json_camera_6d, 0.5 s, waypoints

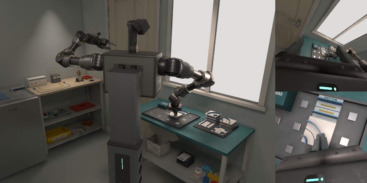R 335 192 1994, 18 62 76, 96 6 -28, 4. L -220 -393 1989, 84 22 49, 52 -15 -84, 110. Base. Camera 1690, 0 -95 -32
{"right": {"position": [0.335, 0.192, 1.994], "rotation": [0.218, -0.781, 0.586, 0.959, 0.061, -0.275], "gripper": 0.004}, "left": {"position": [-0.220, -0.393, 1.989], "rotation": [0.108, -0.965, 0.237, 0.524, -0.148, -0.839], "gripper": 0.110}, "base": [0.000, 0.000, 0.000]}

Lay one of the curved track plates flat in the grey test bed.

{"right": {"position": [0.335, 0.209, 1.999], "rotation": [0.214, -0.782, 0.586, 0.960, 0.057, -0.275], "gripper": 0.000}, "left": {"position": [-0.220, -0.393, 1.989], "rotation": [0.108, -0.966, 0.237, 0.524, -0.147, -0.839], "gripper": 0.110}, "base": [0.000, 0.000, 0.000]}
